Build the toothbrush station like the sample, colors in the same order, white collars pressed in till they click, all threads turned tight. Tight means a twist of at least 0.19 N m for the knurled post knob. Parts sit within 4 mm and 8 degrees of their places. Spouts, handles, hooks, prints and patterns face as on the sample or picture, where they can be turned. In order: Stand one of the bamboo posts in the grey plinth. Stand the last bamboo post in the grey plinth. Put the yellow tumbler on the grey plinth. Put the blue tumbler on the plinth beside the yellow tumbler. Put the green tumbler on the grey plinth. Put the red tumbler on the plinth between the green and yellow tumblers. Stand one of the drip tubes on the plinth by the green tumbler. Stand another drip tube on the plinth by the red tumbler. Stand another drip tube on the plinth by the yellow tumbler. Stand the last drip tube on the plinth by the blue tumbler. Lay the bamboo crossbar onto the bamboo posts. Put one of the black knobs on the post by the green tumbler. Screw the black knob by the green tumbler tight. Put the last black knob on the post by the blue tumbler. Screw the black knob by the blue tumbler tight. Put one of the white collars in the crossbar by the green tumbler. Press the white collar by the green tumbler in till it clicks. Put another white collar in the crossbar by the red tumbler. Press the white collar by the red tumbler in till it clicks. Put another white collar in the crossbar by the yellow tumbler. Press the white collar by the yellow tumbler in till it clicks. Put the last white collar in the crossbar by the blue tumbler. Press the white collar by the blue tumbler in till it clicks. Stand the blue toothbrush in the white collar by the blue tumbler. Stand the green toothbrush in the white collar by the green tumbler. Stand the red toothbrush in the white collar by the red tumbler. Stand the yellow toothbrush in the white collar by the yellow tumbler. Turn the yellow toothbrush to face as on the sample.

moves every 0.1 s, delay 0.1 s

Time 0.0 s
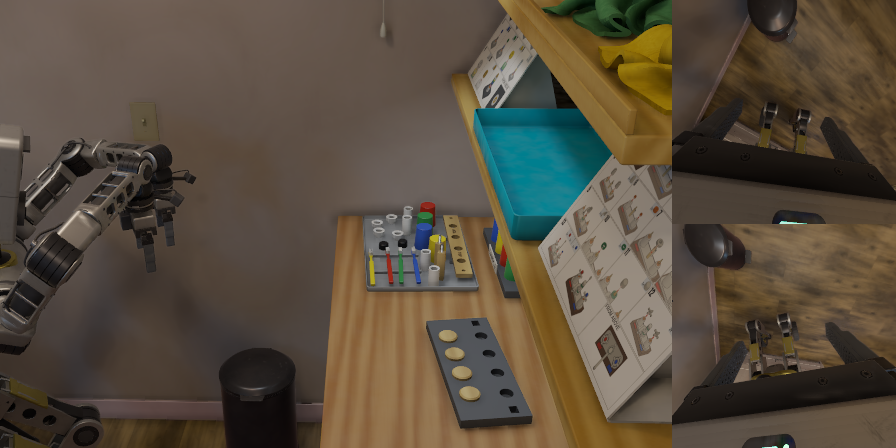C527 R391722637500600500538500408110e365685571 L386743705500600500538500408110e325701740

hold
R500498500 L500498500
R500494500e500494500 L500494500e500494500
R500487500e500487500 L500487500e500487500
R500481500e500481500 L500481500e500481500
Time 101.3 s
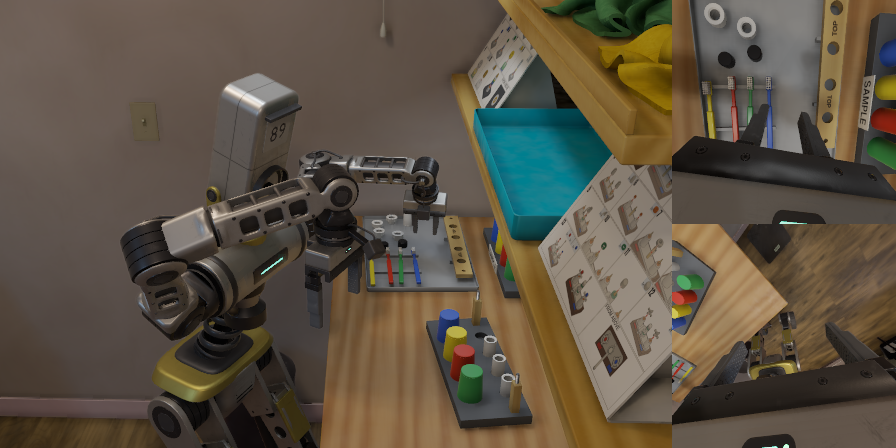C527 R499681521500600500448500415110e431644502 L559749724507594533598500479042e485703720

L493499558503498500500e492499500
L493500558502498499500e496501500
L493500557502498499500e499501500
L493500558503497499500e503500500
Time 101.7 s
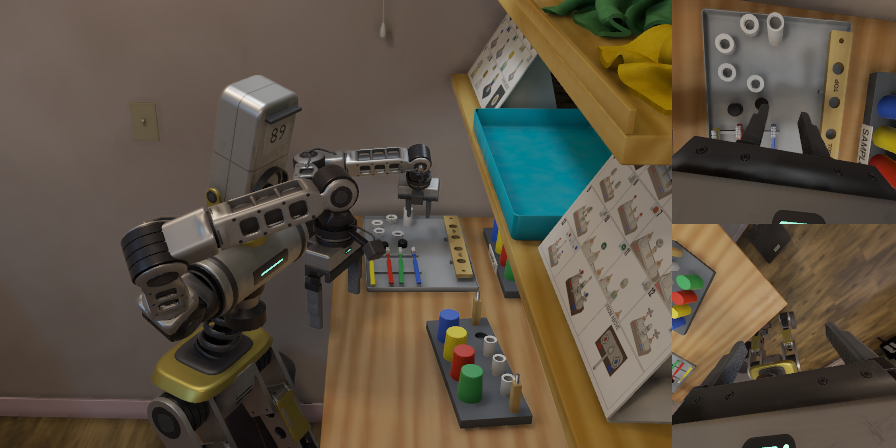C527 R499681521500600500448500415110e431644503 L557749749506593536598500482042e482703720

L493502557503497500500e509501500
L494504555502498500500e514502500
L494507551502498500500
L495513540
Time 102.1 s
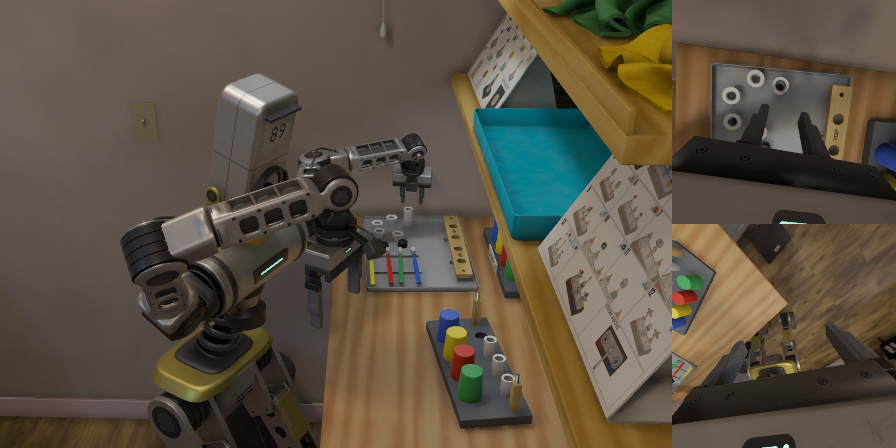C527 R499681521500600500448500415110e431644503 L555751773505592538599501486042e488703720

L498517527502499499500
L501515514
L501510505
L501505501
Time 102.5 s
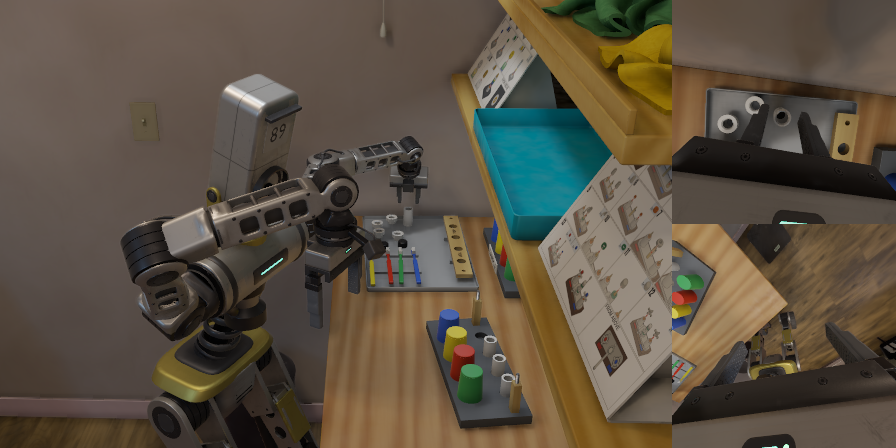C527 R499681521500600500448500415110e431644503 L554756781505592540599500487042e491704719

hold
hold
L500500499
hold
hold
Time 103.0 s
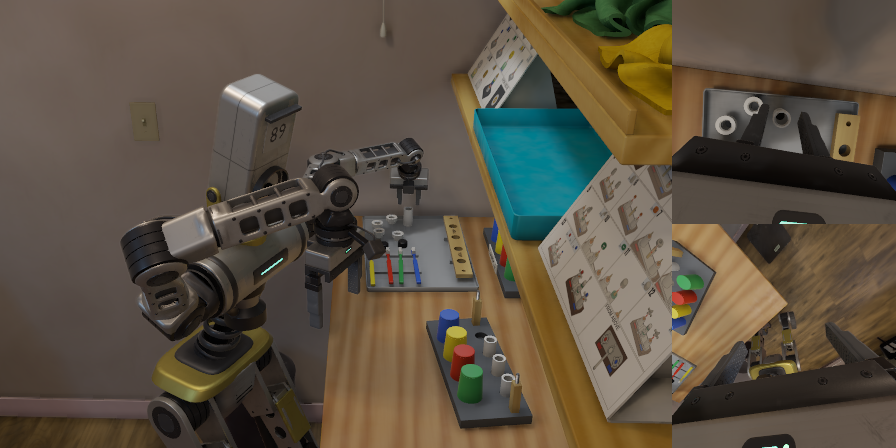C527 R499681521500600500448500415110e431644503 L554757781505591540599500487042e491704719

L500507499
L500515499
L500522499
L501523499e502510499
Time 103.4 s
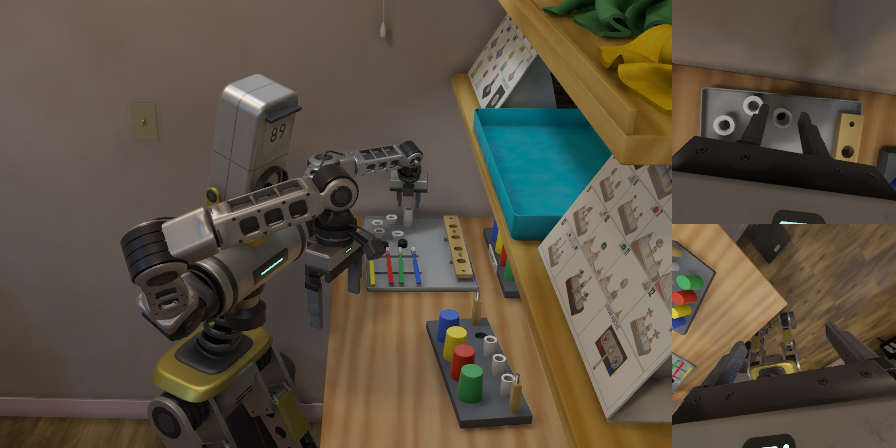C527 R499681521500600500448500415110e431644503 L554761781505591540599500487042e491706719

L500517500
L500509500500500500483
L500503500
hold
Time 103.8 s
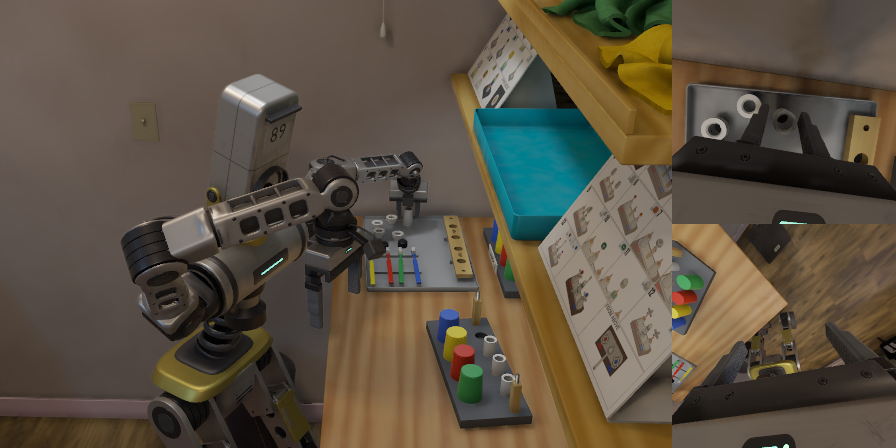C527 R499681521500600500448500415110e431644503 L554767781505591540599500487027e492708719

L500501500
hold
L500501500500500500497
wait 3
L500497498
L501492494
L502487485
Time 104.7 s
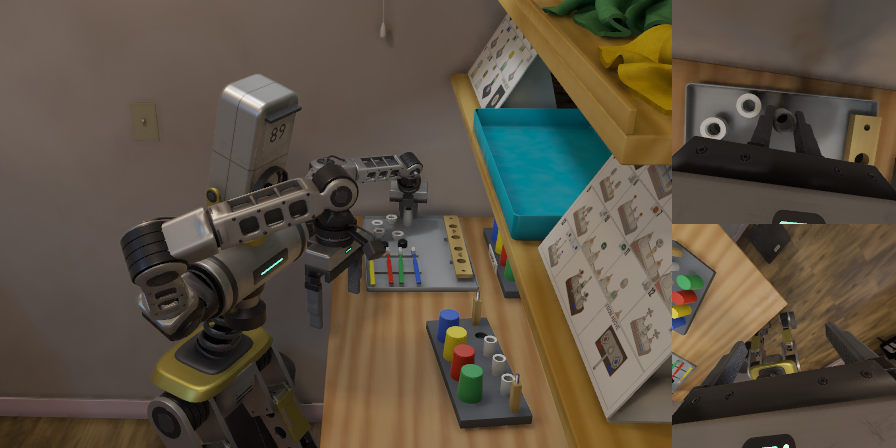C527 R499681521500600500448500415110e431644503 L555766780505591540599500487027e491707719

L504485475500501500500
L506485462500502500500
L508486452500502500500e483498500
L508488447500502500500
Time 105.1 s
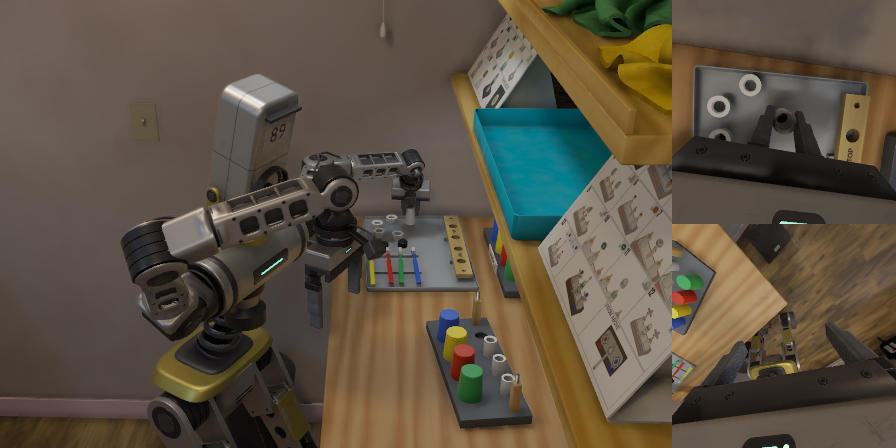C527 R499681521500600500448500415110e431644503 L556760767506591540599500485027e484705720

L509490444500503500500
L508492443e497498500
L508493443499502500500e502501500
L508495442499503500500e507501500
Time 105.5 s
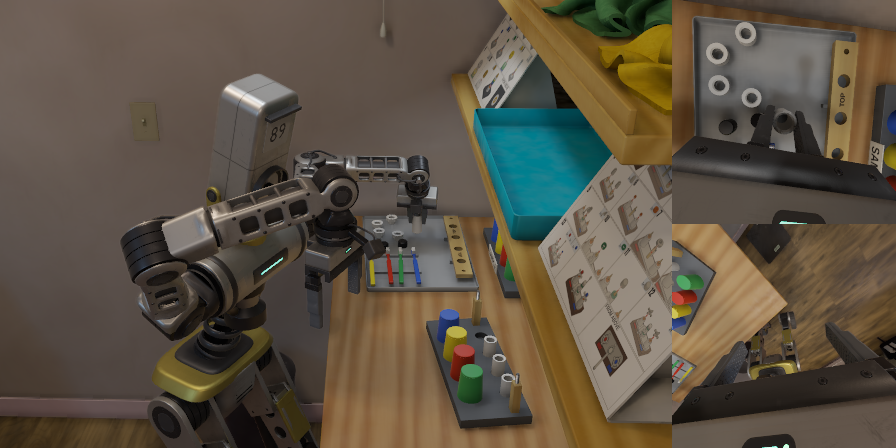C527 R499681521500600500448500415110e431644503 L558756743508591541598500482027e482704720

L508496442499503501500e512500500
L507497442499503501500e517499500
L507497441499503500500e519498500
L506498441500503500500e524499499
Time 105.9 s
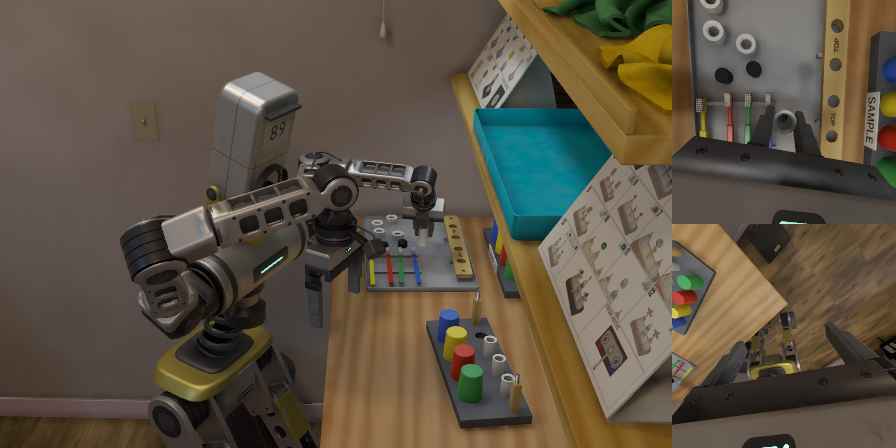C527 R499681521500600500448500415110e431644502 L560754719509591540597501477027e488704720

L505497442500502500500e528499498
L504497442499502500500e532499496
L504497442499503500500e537498493
L505497442500503500500e542497490
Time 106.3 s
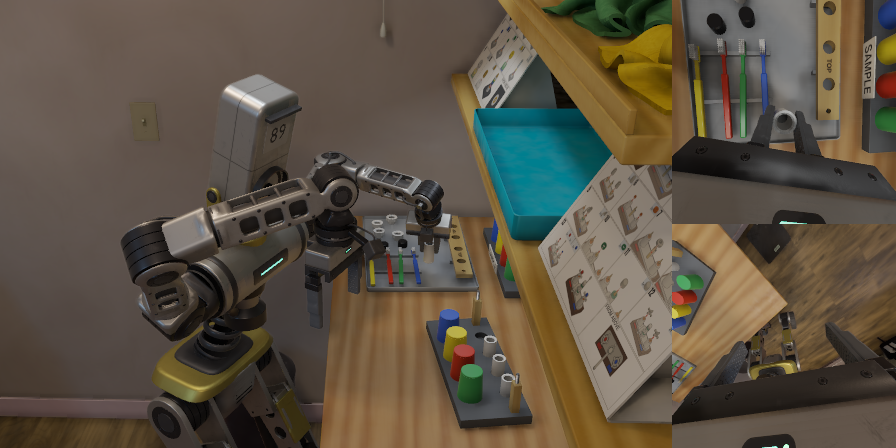C527 R499681521500600500448500415110e431644503 L561753694511591539596500474027e502703717

L505497442500503500500e547497485
L506497443
L507498443499502501500
L509498443499503501500
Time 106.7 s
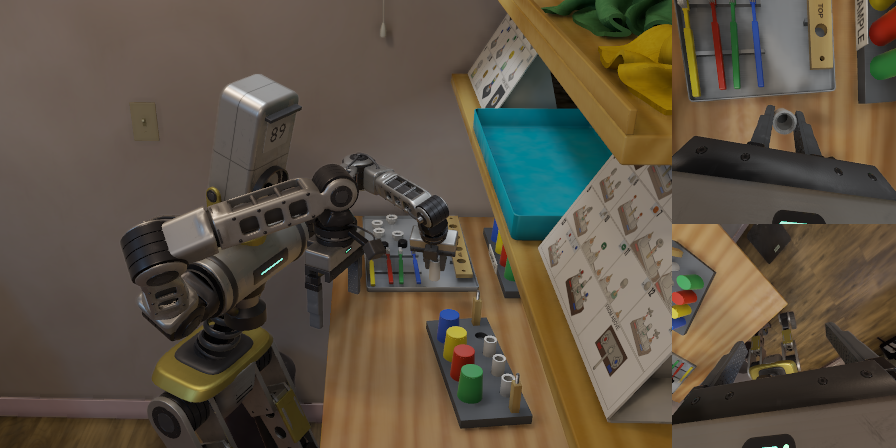C527 R499681521500600500448500415110e431644503 L563752669512591539595500470027e522701708

L512498443500503500500
L518499445500503500500
L524500448499503500500
L532502454499503500500
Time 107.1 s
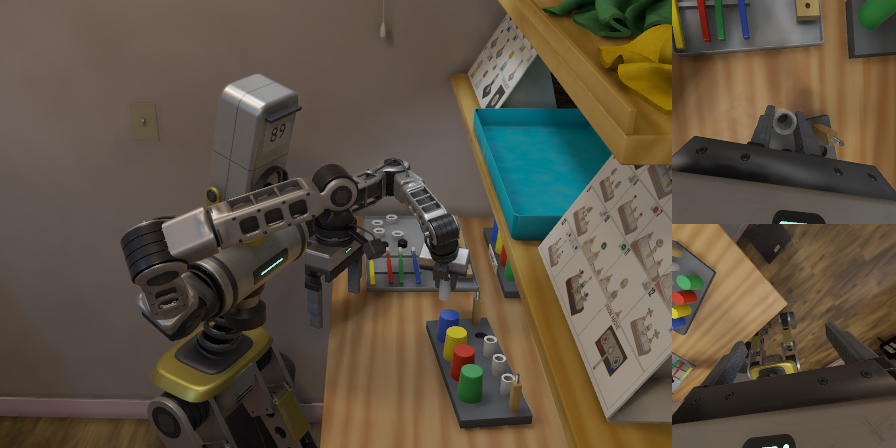C527 R499681521500600500448500415110e431644503 L568751645513591539594501466027e542699690

L537506462e528496459
L535513471500502499500
L528517480500503499500
L517519489
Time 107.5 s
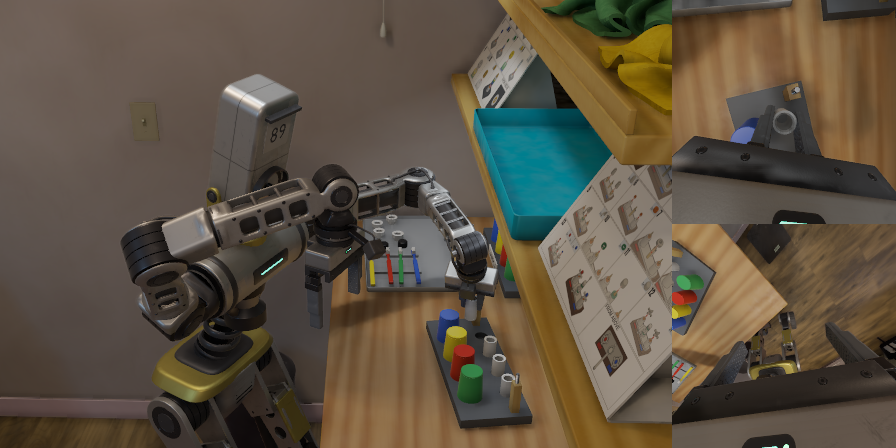C527 R499681521500600500448500415110e431644503 L581755629515591538593501463027e551699675

L509516496
L503509499
L501503500
hold
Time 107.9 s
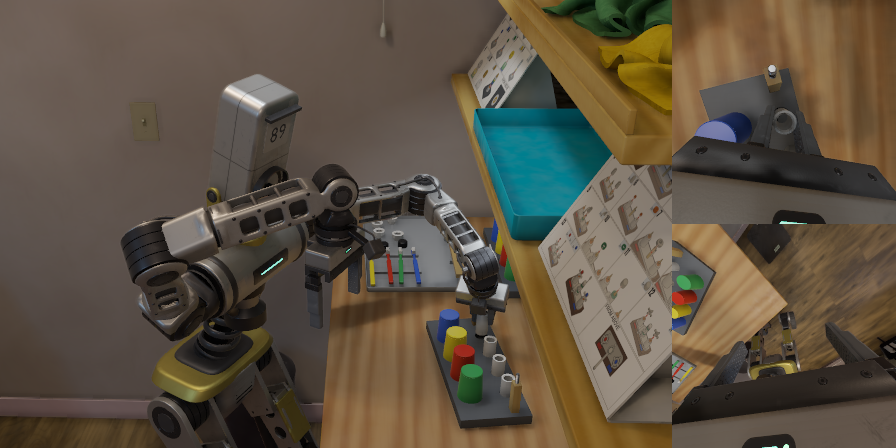C527 R499681521500600500448500415110e431644503 L585760627515591538592500462027e551700673

hold
hold
L500504500499500500500
L500508500
L500510501
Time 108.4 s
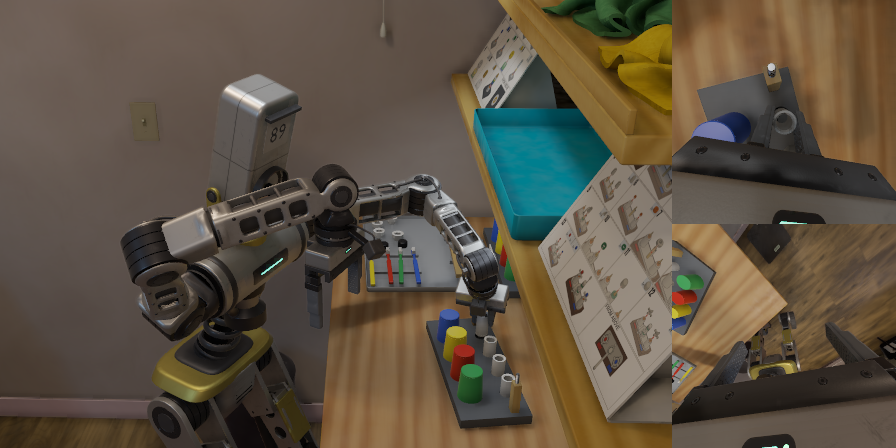C527 R499681521500600500448500415110e431644503 L585762627515592537592500462027e551701674

L500510500
L500510500
L500510500
L500507500
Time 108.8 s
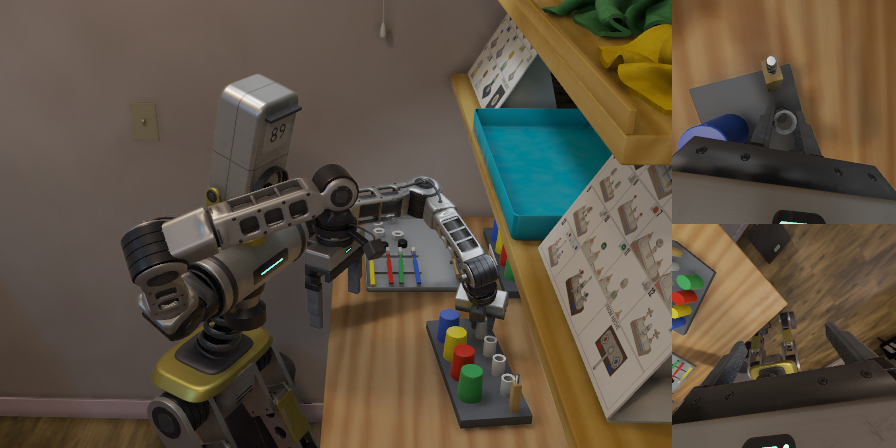C527 R499681521500600500448500415110e431644503 L585766627515592537592500462027e551703673

hold
L501502500
hold
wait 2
L500501500499500500515
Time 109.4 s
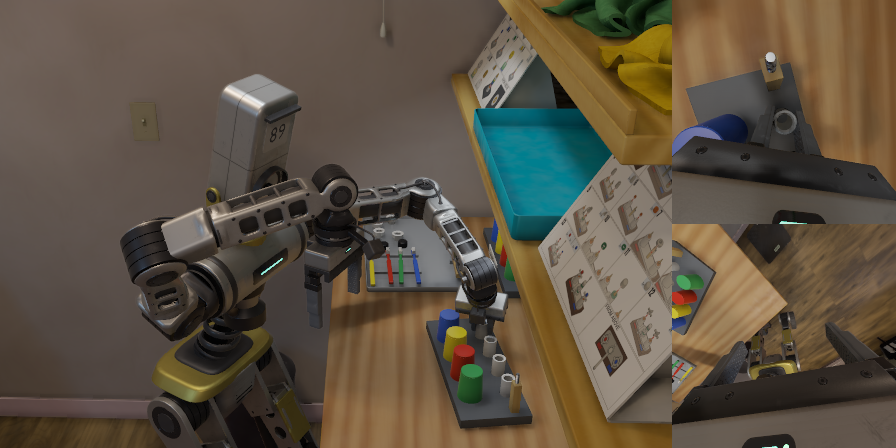C527 R499681521500600500448500415110e431644503 L585766627515591538592500462027e551703673

L500499500
L500494501
L500488501
L499484503
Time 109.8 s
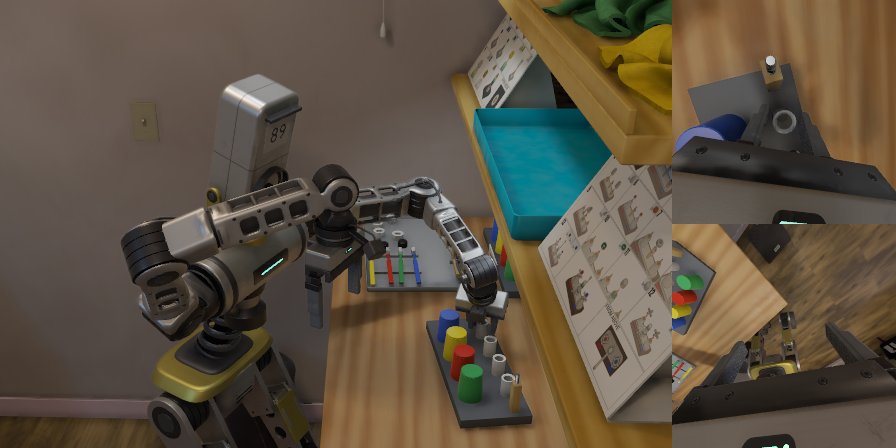C527 R499681521500600500448500415110e431644503 L585764628515592537592500462042e551702674

L498482505
L497479508499499500500
L495476513499498501500
L494476519498498501500
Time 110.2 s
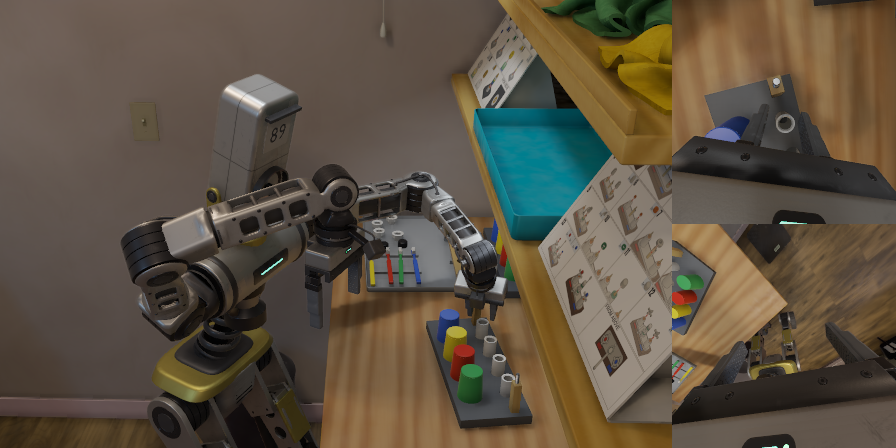C527 R499681521500600500448500415110e431644503 L584755631515592536593500463042e549699678

L493478526497497501509
L494483537496496501500
L495488546496496502500
L497495552495495502500
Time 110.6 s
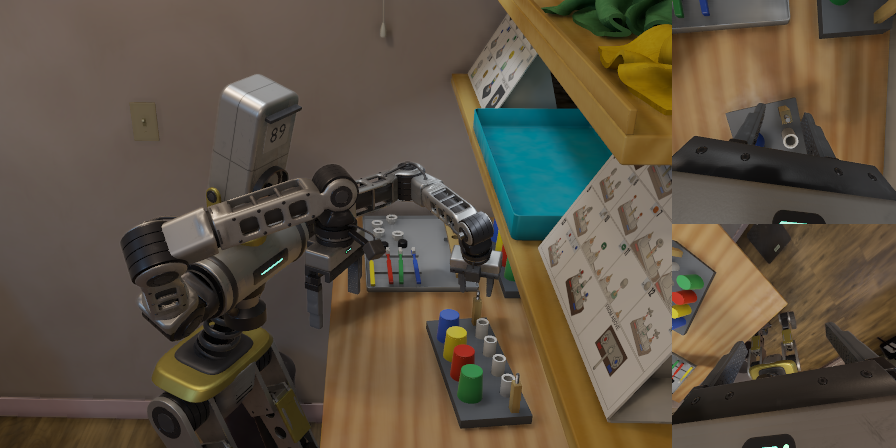C527 R499681521500600500448500415110e431644503 L582748646511594532595500468051e541698692

L499501555495495502500
L500505556494495501500
L501506557494495501500
L501506557495494501500
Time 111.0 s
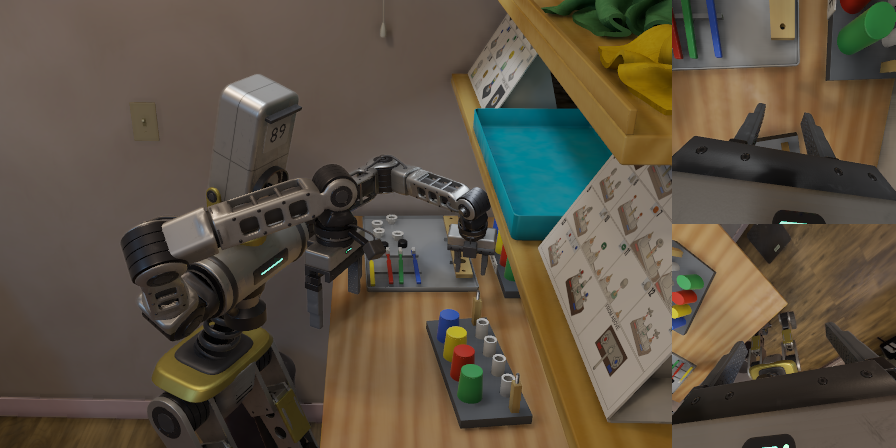C527 R499681521500600500448500415110e431644503 L583749670506597524597500475051e526700706

L501506556495494501500
L500506556494495501500
Re501500500 L500505556494495501500e478505511
L500505556495495501500e483506507
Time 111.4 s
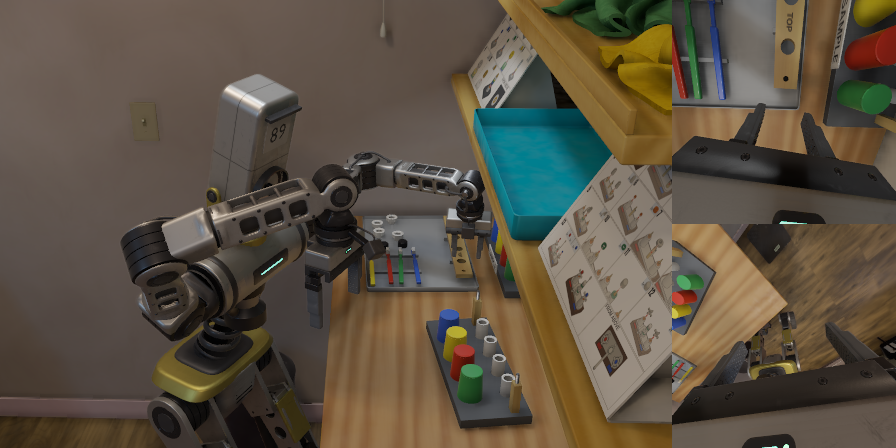C527 R499681521500600500448500415110e431644503 L584751694503599516599500483051e515702712

L501505556495495500500
L500506556495495500500
L500507555494495500500
L501509554494495500500
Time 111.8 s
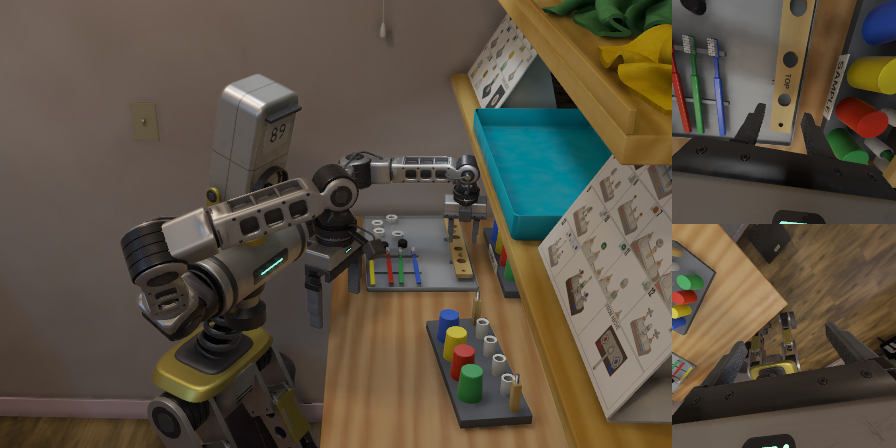C527 R499681521500600500448500415110e431644502 L585754718501600507600500490051e512702714

L501512551495495500500
L501516542497496500500
L501519531498497500500
L501519519499498500500
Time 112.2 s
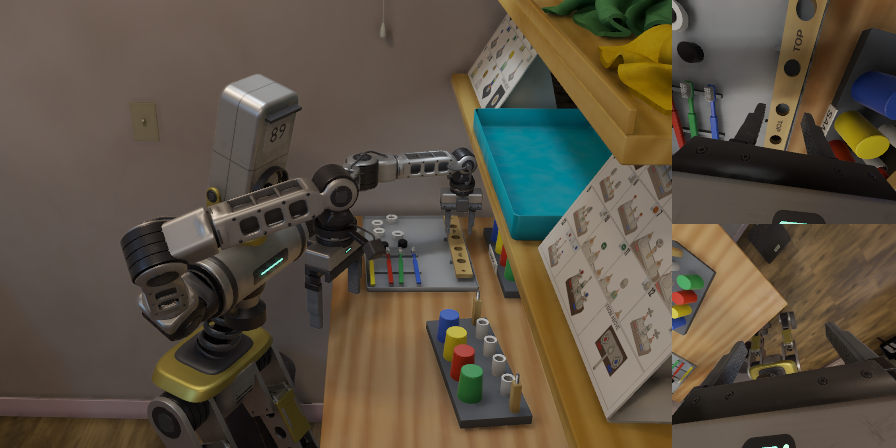C527 R499681521500600500448500415110e431644502 L586760736500600501600500496051e518702711

L501518511499499500500
L501512505
L501505501
L500501499
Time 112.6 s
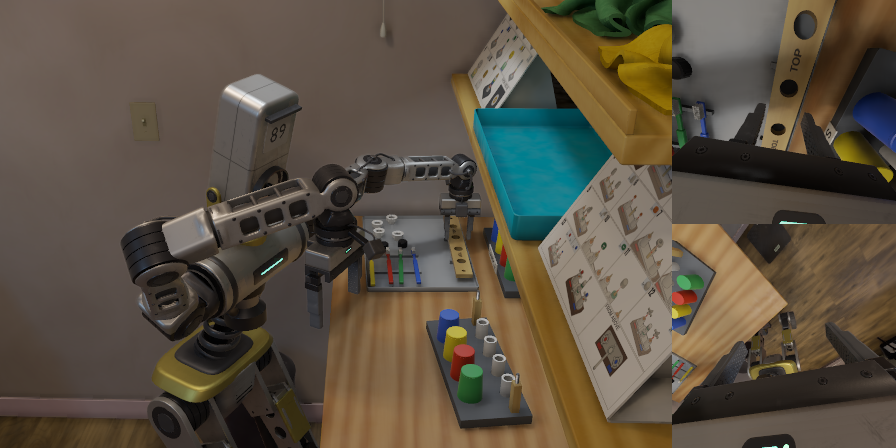C527 R499681521500600500448500415110e431644502 L586766739500600500600500497051e521702709

hold
hold
hold
L499507499
L499514499501500499500
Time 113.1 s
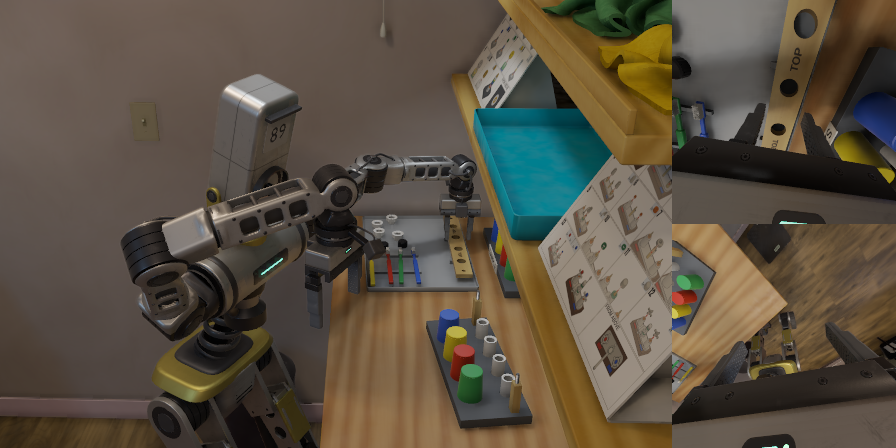C527 R499681521500600500448500415110e432644502 L586766739500600500600500497051e521702709

L500516499
L500513500500500500487
L500508500
hold
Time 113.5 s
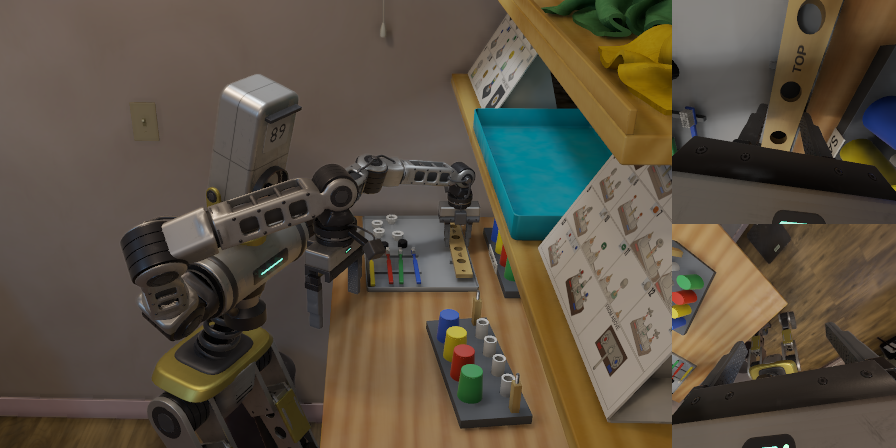C527 R499681521500600500448500415110e431644502 L586771738501600500600499497043e521702709

L500505500
L500505500500500500493
L500505500500500500504
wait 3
L500501499
L501496497
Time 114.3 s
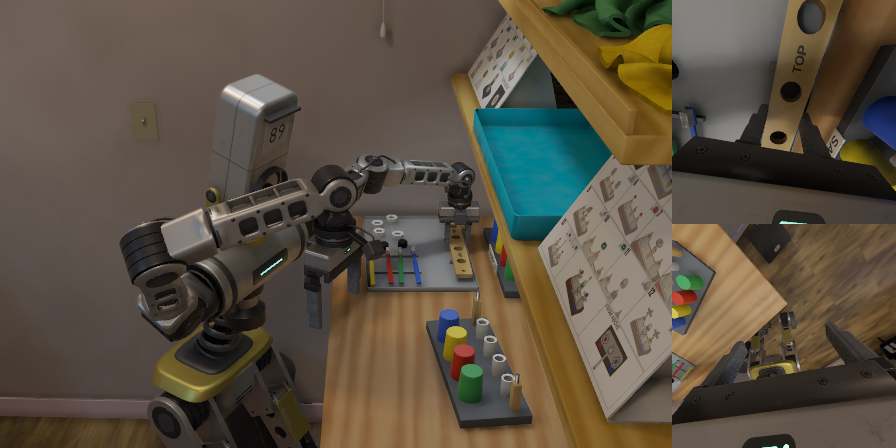C527 R499681521500600500448500415110e431644502 L586771738501600500600499497043e521702709

L502489490
L503482482
L506480471500499500500
L509481461
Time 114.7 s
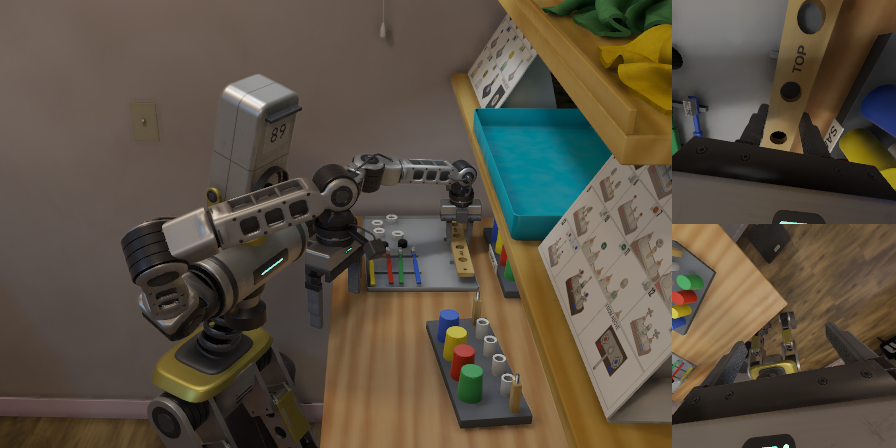C527 R499681521500600500448500415110e432644503 L587766733501600501600499498043e518702711

L511483452500499500500
L512485446
L511489444499499500500
L511491443499498500500
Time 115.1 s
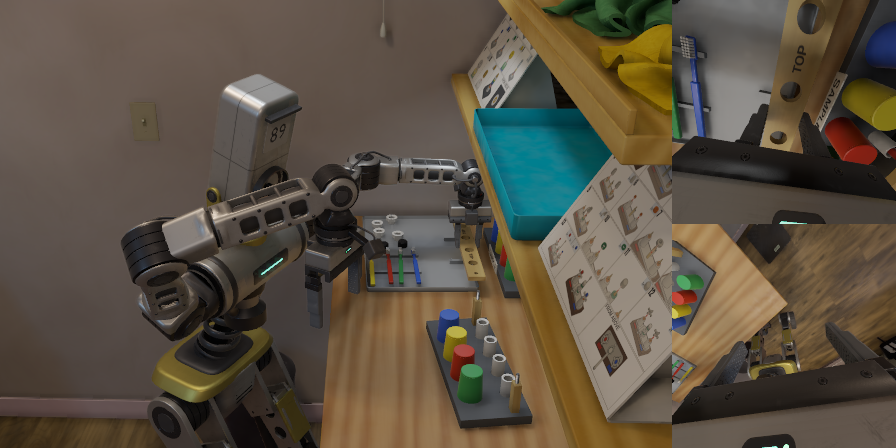C527 R499681521500600500448500415110e432644503 L590759712501600501600499499043e518701711

L511493443
L511494443500499500500
L511495444
L511495443499499500500
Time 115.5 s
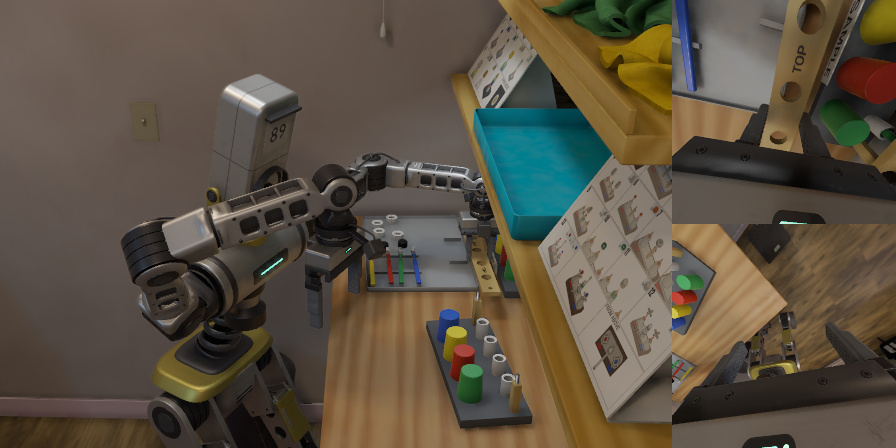C527 R499681521500600500448500415110e432644503 L594756687501600501600499501043e525701706

Re501500500 L510496443499498500500e525495482
L510497443
L511495443500499500500
L509498443500499500500
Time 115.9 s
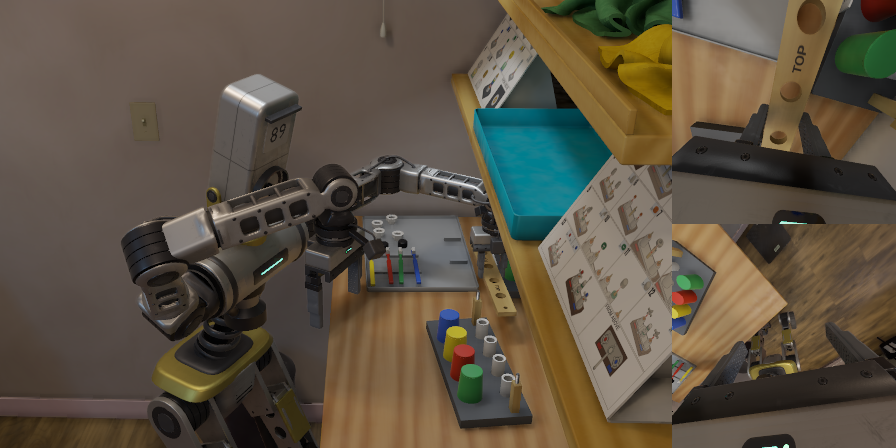C527 R499681521500600500448500415110e432644502 L598755663501600500600499503043e536699697

L509498443500499500500
L508497443499499500500
L505494442499499500500
L501492443500498500500
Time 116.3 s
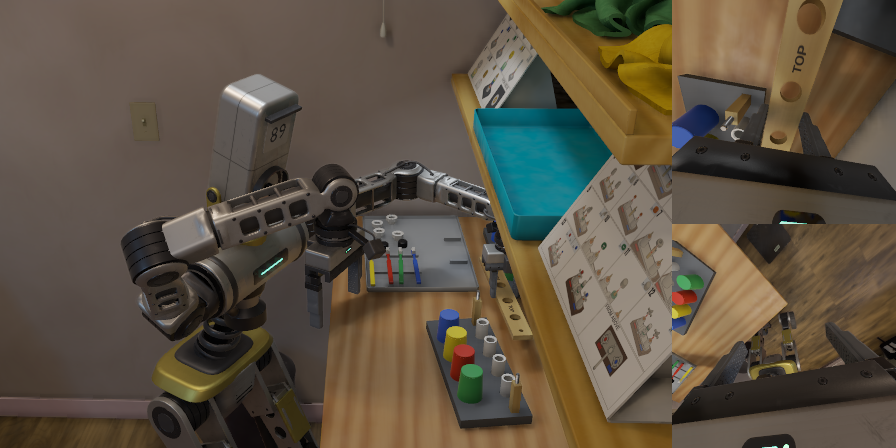C527 R499681521500600500448500415110e432644502 L600754638500600500600500505043e546697683

L497487447
L492484451
L486479456499499500500
L482477461e506486482
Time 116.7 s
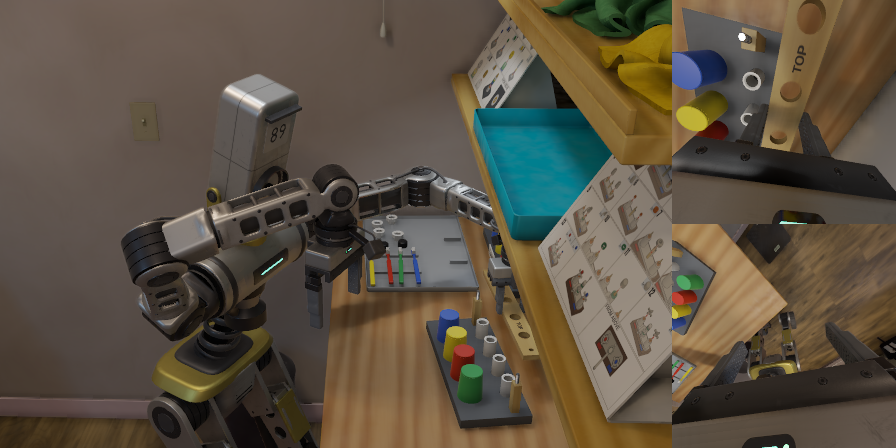C527 R499681521500600500448500415110e432644502 L597748616500600501600499507043e552694671

L480480466500499500500e504487485
L480486470
L485498478
L491508486
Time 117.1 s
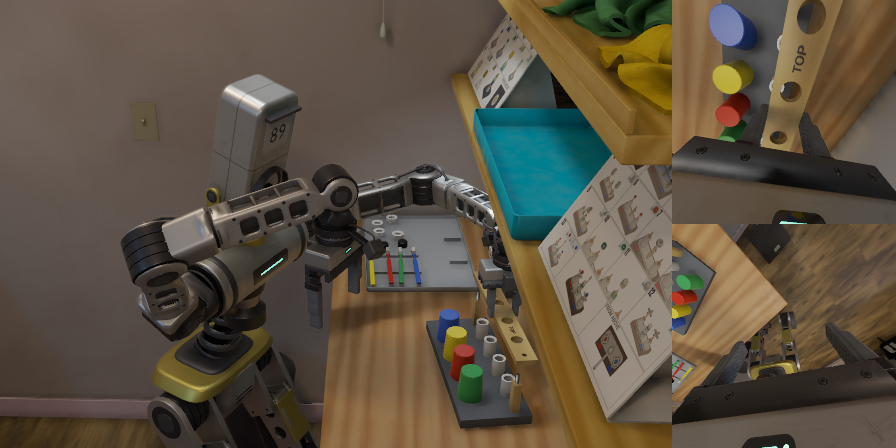C527 R499681521500600500448500415110e432644502 L588741602501600501600499508043e553691665

L495510494
L498505498
L500501500
hold
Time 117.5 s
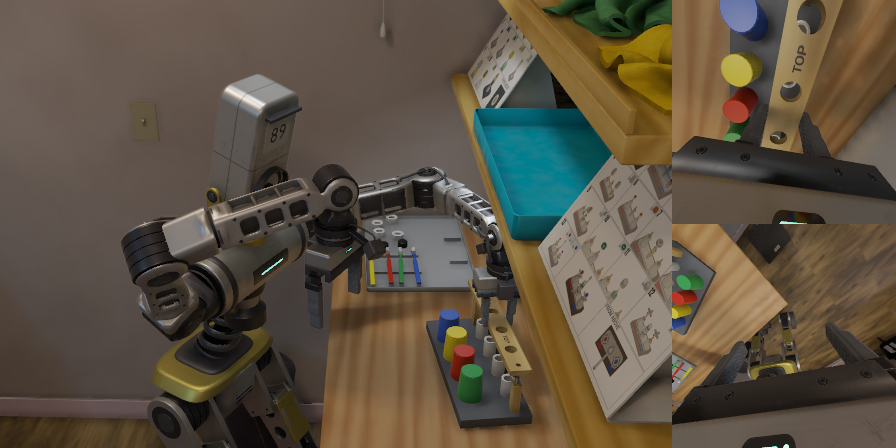C527 R499681521500600500448500415110e432644502 L586744600500600501600499508043e554692664

hold
L500503500
L501507499500499499500
L501510499
L500510500
